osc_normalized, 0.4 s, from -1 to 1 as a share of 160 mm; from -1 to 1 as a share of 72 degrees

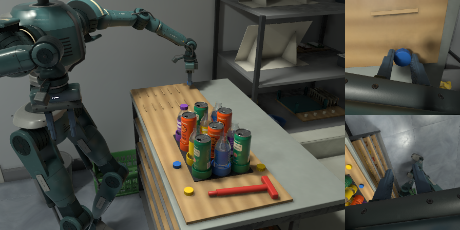R 360 -428 333, 0 0 -100, -85 -53 0, 36. L 380 655 50, 0 -1 -100, -29 96 -1, 30. Base. Camera 861 -1038 763, -29 84 -46, 95 32 -2

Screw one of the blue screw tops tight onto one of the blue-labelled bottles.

[0.000, 0.000, 0.000, 0.000, 0.000, 0.000, 0.34, 0.000, 0.000, 0.000, 0.000, 0.000, 0.000, 0.54, 0.253, -0.366, 0.000]
